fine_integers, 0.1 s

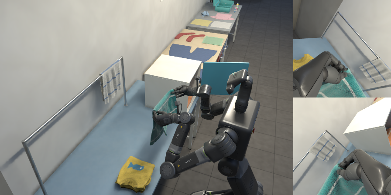R 445 -136 465, 78 56 -28, 53 -83 -19, 0, tips 17 39 125, 22 51 126, 6 52 126, -13 47 122, -28 50 109. L 447 123 467, 77 -58 -28, -55 -81 19, 0, tips 16 -39 125, 22 -50 126, 4 -47 126, -13 -47 122, -28 -49 110. Base. Camera -99 1198 1439, 40 -71 -58, -88 -48 -2
44535,-13616,46523,-21396,-4584,-15046,0,1669,3900,12525,2152,5108,12590,567,5162,12648,-1268,4702,12174,-2795,4950,10934,44728,12290,46717,21239,-4811,14903,0,1598,-3857,12460,2212,-5048,12575,432,-4744,12560,-1264,-4652,12184,-2755,-4939,10953,0,0,0

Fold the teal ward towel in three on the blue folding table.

44681,-13550,46482,-21403,-4572,-15040,0,2167,8596,9607,1782,2322,11061,468,3675,11848,-1265,4755,12170,-2786,4947,10934,44867,12374,46642,21247,-4789,14862,23,2175,-8404,9662,1721,-2275,11077,591,-3356,11715,-1265,-4646,12185,-2749,-4935,10953,-5,-3,0
